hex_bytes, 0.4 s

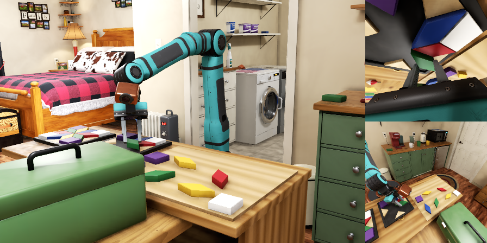R -172 317 1174, 8 87 -48, 99 -1 15, 37. Camera 1250, 0 22 98, 100 2 0

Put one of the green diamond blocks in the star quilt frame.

839812866800800800FF2
